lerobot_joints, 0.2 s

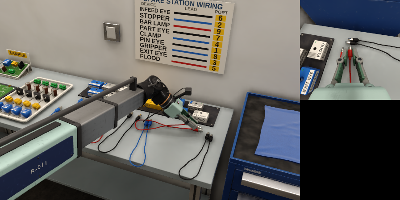R joints 7 82 149 149 -50 -68 -98, 837 -260 57, 19 -74 -65, -97 -25 0, 13. Torso joints 684. Base. Camera -130 -475 753, 79 33 -52, 39 -92 1
{"j1.pos": 7.1, "j2.pos": 81.7, "j3.pos": 149.1, "j4.pos": 149.1, "j5.pos": -49.6, "j6.pos": -68.4, "j7.pos": -97.6, "grip.pos": 14, "t1.pos": 683.8, "forward.pos": 0.0, "left.pos": 0.0, "turn_left.pos": 0.0}

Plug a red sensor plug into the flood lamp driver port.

{"j1.pos": 11.6, "j2.pos": 87.9, "j3.pos": 179.5, "j4.pos": 179.5, "j5.pos": -25.0, "j6.pos": -82.3, "j7.pos": -102.1, "grip.pos": 0, "t1.pos": 683.7, "forward.pos": 0.0, "left.pos": 0.0, "turn_left.pos": 0.0}
